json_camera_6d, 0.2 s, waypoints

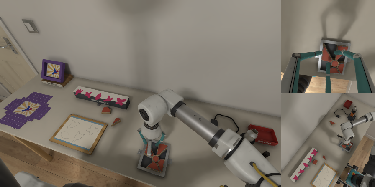R 49 258 684, 4 70 71, 76 44 -48, 48, tips 0 -31 199, 26 15 200, -26 15 200. Base. Camera 721, -4 -70 -71
{"arm": {"position": [0.049, 0.258, 0.684], "rotation": [0.648, -0.557, 0.519, 0.761, 0.440, -0.477], "gripper": 0.048, "thumb": [0.000, -0.031, 0.199], "index": [0.026, 0.015, 0.200], "middle": [-0.026, 0.015, 0.200]}, "base": [0.000, 0.000, 0.000]}

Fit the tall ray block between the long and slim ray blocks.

{"arm": {"position": [0.091, 0.222, 0.695], "rotation": [0.691, -0.532, 0.489, 0.722, 0.470, -0.508], "gripper": 0.048, "thumb": [0.000, -0.031, 0.199], "index": [0.027, 0.015, 0.200], "middle": [-0.026, 0.015, 0.200]}, "base": [0.000, 0.000, 0.000]}
